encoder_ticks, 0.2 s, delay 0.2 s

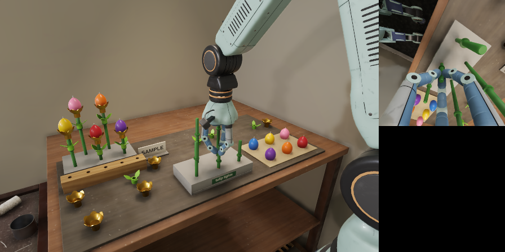R joints 17 4 124 4 43 3, 336 -108 110, 0 0 -100, 92 -38 0, 4, tips 0 -10 146, 8 4 146, -9 5 146. Torso joints 239. Base. Camera 31 407 452, 57 -71 -41, -79 -62 -2
2244,2094,3458,2091,2539,2080,4,0,-10,146,8,4,146,-9,5,146,239,0,0,2048

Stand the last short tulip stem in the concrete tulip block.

2246,2098,3461,2092,2531,2078,0,0,0,141,-5,-3,138,4,-3,138,239,0,0,2048
